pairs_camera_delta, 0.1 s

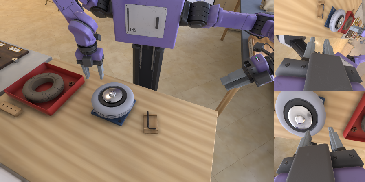R -181 -69 660, -2 69 73, -100 -4 1, 50. L 323 -27 551, -71 40 57, -69 -56 -46, 25. Base. Camera 637, 2 -68 -73

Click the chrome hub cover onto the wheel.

R: position x=-64 y=-35 z=+1 rotation rx=+0.4 ry=-0.1 rz=+0.1 | L: position x=+0 y=+0 z=+0 rotation rx=+0.0 ry=+0.0 rz=-0.1 | base forward=+0 left=+0 turn_left=+0.0
